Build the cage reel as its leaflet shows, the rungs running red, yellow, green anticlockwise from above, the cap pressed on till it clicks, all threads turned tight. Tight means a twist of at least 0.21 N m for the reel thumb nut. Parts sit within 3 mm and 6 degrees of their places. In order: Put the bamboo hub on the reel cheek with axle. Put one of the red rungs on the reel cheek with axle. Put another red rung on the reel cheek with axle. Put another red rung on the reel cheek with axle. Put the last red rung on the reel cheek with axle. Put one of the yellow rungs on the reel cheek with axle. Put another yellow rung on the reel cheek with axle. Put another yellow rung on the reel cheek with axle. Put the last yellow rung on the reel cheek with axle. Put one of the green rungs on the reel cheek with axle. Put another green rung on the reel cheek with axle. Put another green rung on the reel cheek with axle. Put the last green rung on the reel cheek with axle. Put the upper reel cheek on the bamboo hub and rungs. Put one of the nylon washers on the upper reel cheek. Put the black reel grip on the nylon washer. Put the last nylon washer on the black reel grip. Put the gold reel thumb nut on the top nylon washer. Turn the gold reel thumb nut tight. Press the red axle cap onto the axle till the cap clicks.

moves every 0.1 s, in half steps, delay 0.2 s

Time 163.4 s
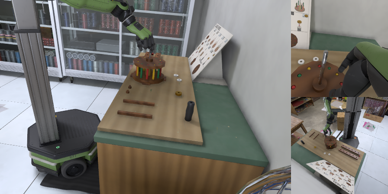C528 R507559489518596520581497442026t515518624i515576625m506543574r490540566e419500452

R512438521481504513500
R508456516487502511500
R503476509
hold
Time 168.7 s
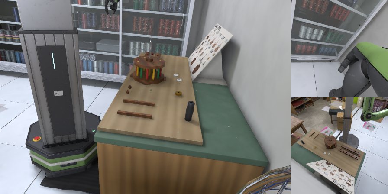C528 R439543667499600508571495570026t515518624i515576625m506543574r490540566e462505581

B450500500
B443500500
B441500500
B443500501
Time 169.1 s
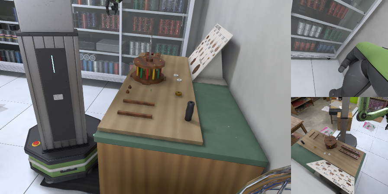C528 R445543650499600507571495571026t515518624i515576625m506543574r490540566e468505562

B449500501
B459500501
B473500500
B488500500
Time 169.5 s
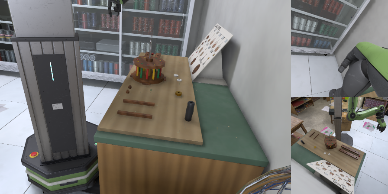C528 R452542627499600508571495571026t515518624i515576625m506543574r490540566e475505542

B498500494
B501500483
B501500468
R504498494 B500500455
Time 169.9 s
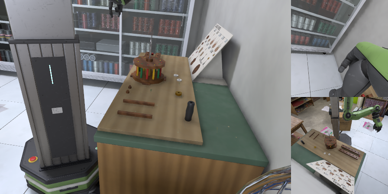C528 R455543623499600508571495570026t515518624i515576625m506543574r490540566e477505537

B500500444
R503500497 B500500436
B500500429
B500500425
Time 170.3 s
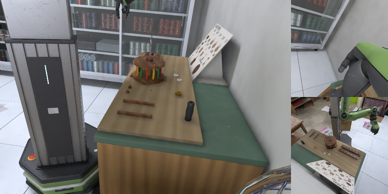C528 R472542612500600508581495559026t515518624i515576625m506543574r490540566e482505523

B500500424
B500500426
B500500429
B500500435
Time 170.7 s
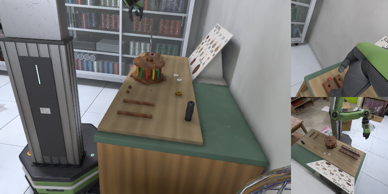C528 R496543591502600507592495540026t515518624i515576625m506543574r490540566e486505501

B500500443
B500500455
B500500467
R499498503 B500500480
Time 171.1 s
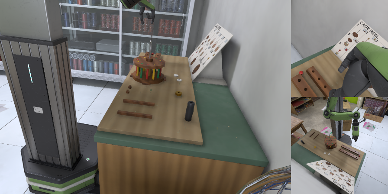C528 R511543570503600507597495522026t515518624i515576625m506543574r490540566e485505485

hold
hold
hold
hold
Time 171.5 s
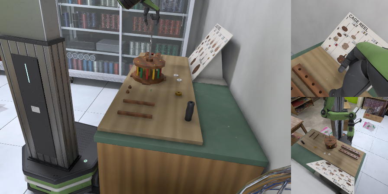C528 R515543564504600507598495517026t515518624i515576625m506543574r490540566e485505482

R500500500
hold
hold
Ri500501500
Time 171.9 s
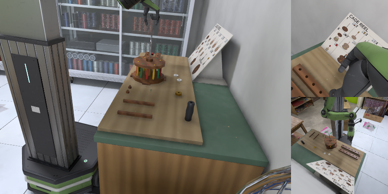C528 R515543564504600507598495517026t515518624i515576625m506543574r490540566e485505482

Rt500495501i500506501
Rt500486501i500516501
Rt500476500i500524500
Rt500475498i500523498
Ri501514497
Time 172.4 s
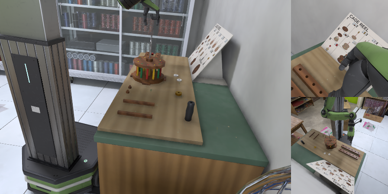C528 R515543564504600507598495517047t515505626i515592627m506543574r490540566e485505482

hold
hold
hold
hold
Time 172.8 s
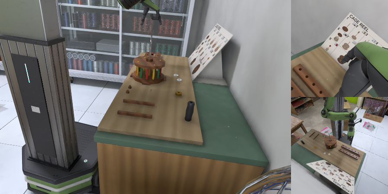C528 R515543564504600507598495517071t515488623i515605624m506543574r490540566e485505482

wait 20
R513512483500508500500t500511501i499488501
R528528465499516498500t500516501i499483499
R539540450501520497500t501515498i500485496
R544544444501522497500t500511493i500487486
R544548440501524497500t501512485i501488484
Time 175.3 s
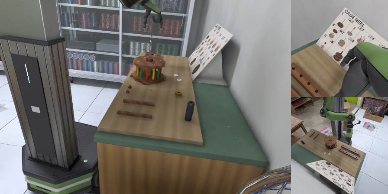C528 R520548557505600506600494508048t515503624i515589623m506543574r490540566e486502477

R544550440501526497500t500510485i501489488
R544550440499526498500t501511489i501497495
R544550440499524498500t500504495i500497499
R542552440501524497500t500503498i500497500
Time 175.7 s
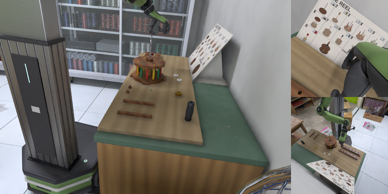C528 R529559544507600506599493489028t516516608i516576608m506543574r490540566e488498472

R542552440502524499500i500499500
R541554441500524500500t501505499i501496499m500500499r500500499
R539554442500524500500t501500500i500499500m500500501r501500500
R537554442500524500500t501505499i501494498m500500499r500500498
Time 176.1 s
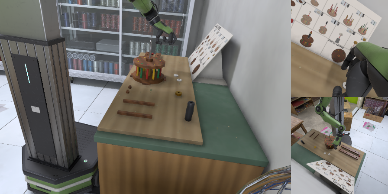C528 R538571531509599505596493472023t516520606i516574607m506543574r490540566e488498470

R537556442500524500500t500500501i500500501m500500501r500500501
R535558443500522500500t500502500i501497500m500500499r499500500
R532560442503522501500t500499500i500503501m500500501r500500501
R527558446503522501500t500499500
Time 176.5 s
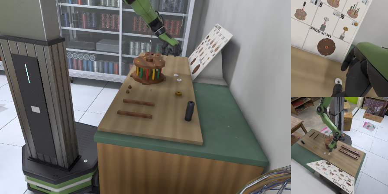C528 R546583519509600503589493456019t517522606i517570607m506543574r490540566e486500472

R521556452501520502500
R516544467501516502500i499501500
R507532478501512502500
R503516490
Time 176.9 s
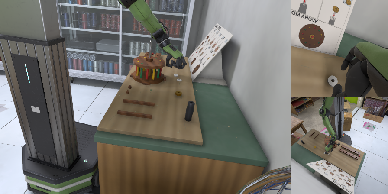C528 R550596509508600504582495443021t517522606i517573607m506543574r490540566e484504479

hold
R500498500500500500500
hold
hold
hold
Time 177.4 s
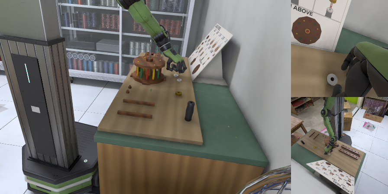C528 R551598508508600504581496441021t517522606i517573607m506543574r490540566e484505481

R506512504501500502500
R513524508501502504500
R509528507504502505500
R503524503503500503500
R500514500
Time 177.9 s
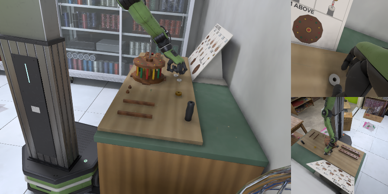C528 R552601509506600505580498440021t517522606i517573607m506543574r490540566e484507487

hold
hold
hold
hold
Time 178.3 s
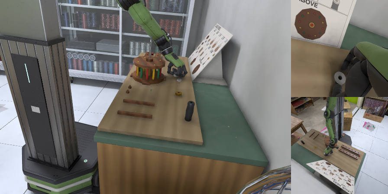C528 R552604509504600506580500440021t517522606i517573607m506543574r490540566e484507489

hold
hold
R499500498500500500500
hold
R500500500
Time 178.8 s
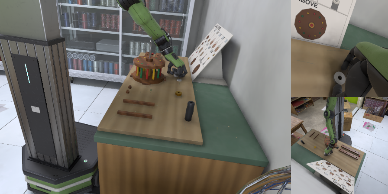C528 R552604509504600506580500440021t517522606i517573607m506543574r490540566e484507489

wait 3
R500502500
hold
hold
Rt500504500i500496500
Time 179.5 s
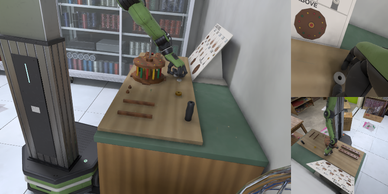C528 R553604509504600506580500440021t517521606i517572607m506543574r490540566e484507489

Rt501512500i501489501
Ri501489501
hold
Rt500498500i500499499
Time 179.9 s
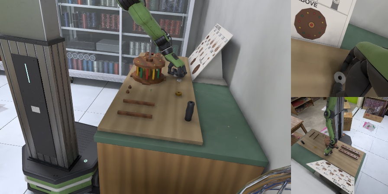C528 R553604509504600506580500440010t517529607i517565608m506543574r490540566e484507489

Rt500497498i501497497m500500498r500500498
Rt500498498i501496497m500500497r500500497
Rt500501499i501495499m500500497
Rt500501500i500498500m500500497r500500497
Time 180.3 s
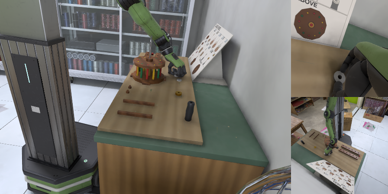C528 R553604509504600506580500440012t517526606i518564607m506543573r490540564e484507489

Rm500500497
Ri500498500m500500497r500501498
R500498500m500501498
R500492500499498498500
